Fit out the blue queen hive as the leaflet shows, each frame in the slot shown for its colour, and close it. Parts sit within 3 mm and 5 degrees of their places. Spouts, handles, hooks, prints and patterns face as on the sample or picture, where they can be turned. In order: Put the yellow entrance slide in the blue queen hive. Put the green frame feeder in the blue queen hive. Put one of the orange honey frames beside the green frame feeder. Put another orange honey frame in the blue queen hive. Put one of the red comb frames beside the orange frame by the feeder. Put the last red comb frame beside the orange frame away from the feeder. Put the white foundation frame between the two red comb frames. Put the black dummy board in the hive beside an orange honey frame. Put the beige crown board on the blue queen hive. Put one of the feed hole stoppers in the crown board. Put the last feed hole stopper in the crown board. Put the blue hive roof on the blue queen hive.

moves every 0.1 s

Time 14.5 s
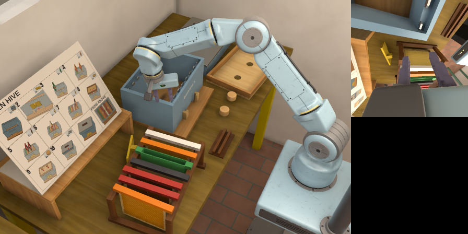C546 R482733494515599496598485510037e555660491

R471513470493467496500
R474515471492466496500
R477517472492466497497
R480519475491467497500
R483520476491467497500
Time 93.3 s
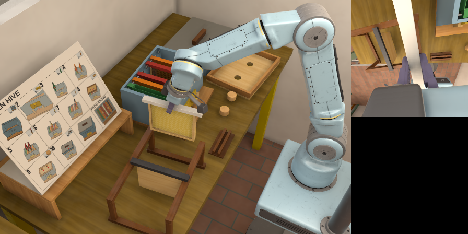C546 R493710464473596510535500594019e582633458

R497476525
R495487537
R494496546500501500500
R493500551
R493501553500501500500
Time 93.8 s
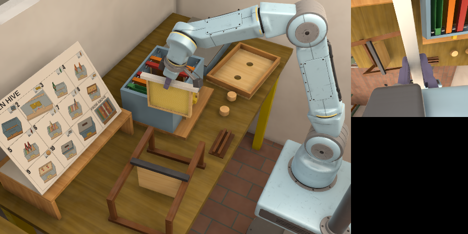C546 R490705487474596511537500593019e581634464

R494502554500502500500
R494501553
R494501553501501500500e489512527
R494501553501501500500
R494501553500501500500
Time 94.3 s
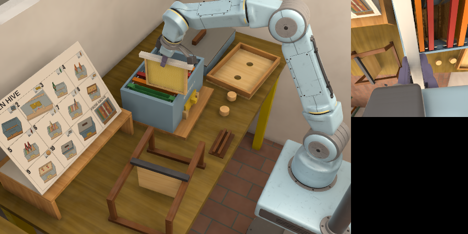C546 R487705516474596512539499592019e575641478

R493501553500502500500
R494501552
R495500546
R496500539500501501500
R496501528
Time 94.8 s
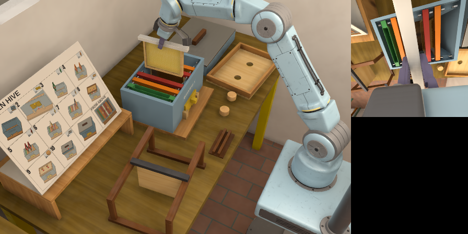C546 R485706541474596512541500591019e568651492

R498500517
R499500507
R500500502
hold
hold
R501505500500501500500
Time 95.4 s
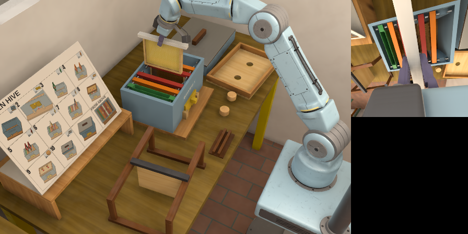C546 R484706544474596512541499591019e566654495

R501512499
R501520499
R501527500
R501534500
R501537500500501500500
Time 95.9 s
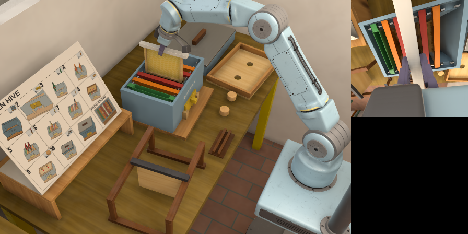C546 R485718544474596512542500591019e566655496

R500538500
R500538500
R500534500
R501529500
R500520500
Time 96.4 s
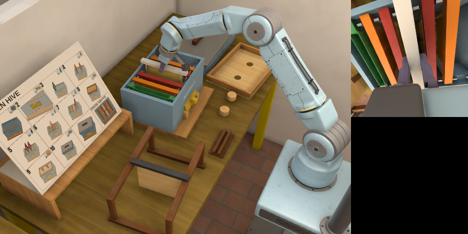C546 R485738544474596513542499591019e563659499

R500513500
hold
R500501500
hold
hold
R500500500
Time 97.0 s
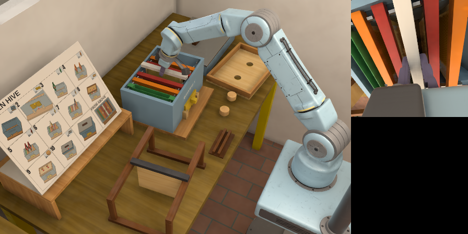C546 R485741544474596513542499591019e562660500

R500502500
R500505500
R500506500
R500505499500499500500
R500505499
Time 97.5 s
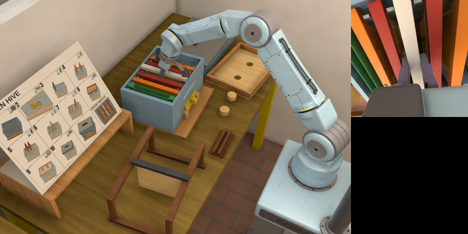C546 R485744544474596512542499591019e562661500

R501505500
R501506500
R500506500
R500505500
R500503500
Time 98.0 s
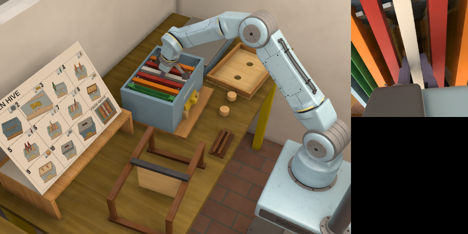C546 R485747544474596512542499591019e561662501

hold
hold
R500501500500500500510
R500501500500500500506
hold
hold
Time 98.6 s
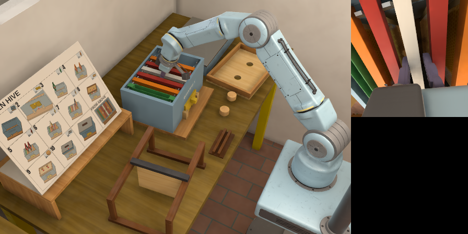C546 R485747544474596512542499591025e561662501

hold
hold
R499493500
R499484499
R500474497
R500469495
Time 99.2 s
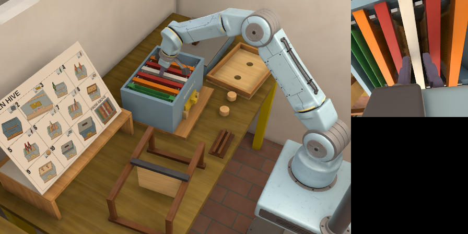C546 R485741543474596512542499591025e562660499

R500472486
R500481474
R500490461
R500496452500499500500e506483478
R500498447
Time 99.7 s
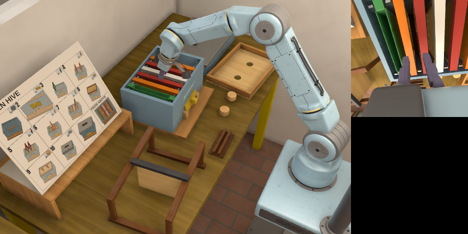C546 R485731524474596512541500591025e566651489

R500498446500499500500
R500499445500499500500
R501499446500499500500
R501498446500499500500
R500498446500499500503
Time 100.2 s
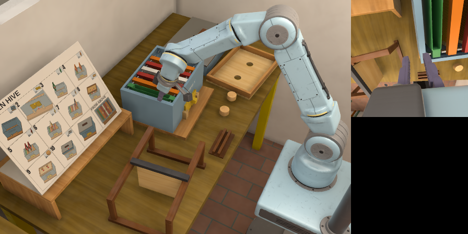C546 R485730494473596512540499592025e568643474

R500498446500499500503
R501499447500499500500
R501499447500499500500
R500498446500499500500
R501498446500499500500
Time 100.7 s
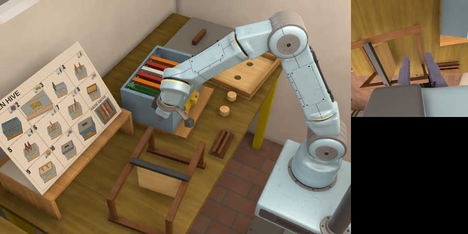C546 R485729464473595512538499592028e569640459

R501499446500499500500
R500499446500499500500
R500498446500499500500
R501498453500499500500
R500499460
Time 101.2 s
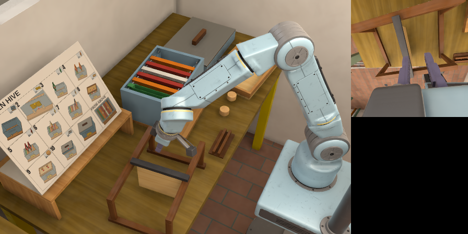C546 R485729436472595512537499593028e568639446

R500499471500499500500
R500500482
R500500492
hold
R500500500
hold
R500501500
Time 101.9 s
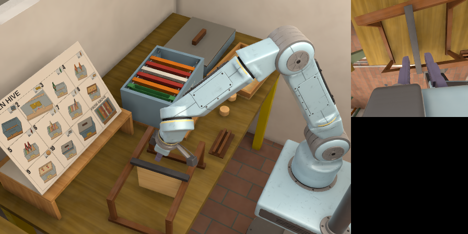C546 R485728429472595512536499593028e567640443

R499507501
R498514501
R497524500
R497532501500500501500
R496536501
